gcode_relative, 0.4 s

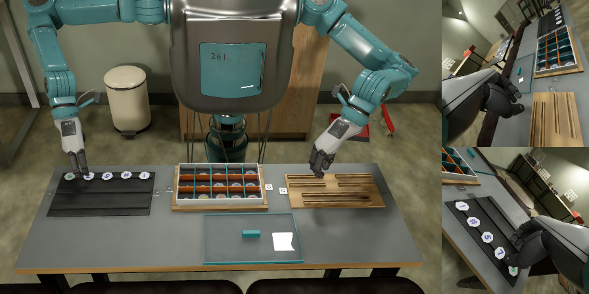R 444 -414 51, 2 1 -100, 98 22 2, 32, tips 15 24 125, 24 70 125, 6 71 126. L 528 202 118, 0 -1 -100, -64 77 0, 12, tips 13 -33 124, 21 -61 125, 4 -61 125. Base. Camera 1209 -75 784, -75 3 -66, 3 100 1

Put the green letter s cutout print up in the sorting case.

T1 G91 G1 X-6.0 Y-38.7 Z-24.4 A-0.1 B-0.3 C-2.6 S32.2
T2 G91 G1 X0.0 Y0.0 Z0.0 A0.0 B0.0 C0.0 S12.8
